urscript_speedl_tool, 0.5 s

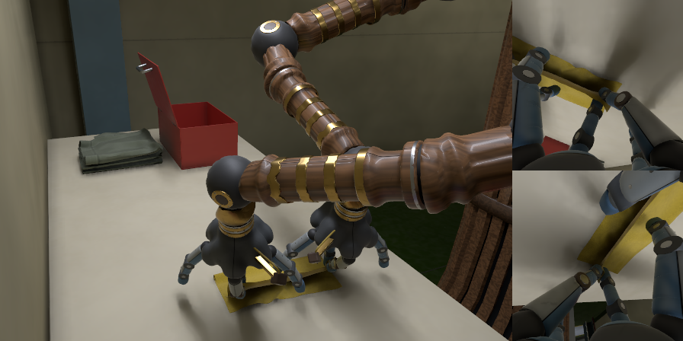R 173 535 781, -4 93 37, -11 -37 92, 0, tips 0 -1 179, 116 0 177, 3 13 185, -115 0 177. L -20 529 708, 4 93 37, -8 37 -92, 0, tips 0 17 184, 115 0 177, -1 1 179, -115 0 177. Base. Camera 575, 1 38 93, 100 -2 0

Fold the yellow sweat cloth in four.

speedl(in_tool([-0.002, -0.017, 0.012, -0.06, 0.00, 0.00]), a=5) # right
rq_move(255) # right
set_thumb([0.000, 0.000, 0.000]) # right
set_index([0.000, 0.000, 0.000]) # right
set_middle([0.000, 0.000, 0.000]) # right
set_ring([0.000, 0.000, 0.000]) # right
speedl(in_tool([0.006, 0.017, 0.009, 0.06, 0.00, 0.00]), a=5) # left
rq_move(255) # left
set_thumb([0.000, 0.000, 0.000]) # left
set_index([0.000, 0.000, 0.000]) # left
set_middle([0.000, 0.000, 0.000]) # left
set_ring([0.000, 0.000, 0.000]) # left
set_base([0.000, 0.000, 0.000])
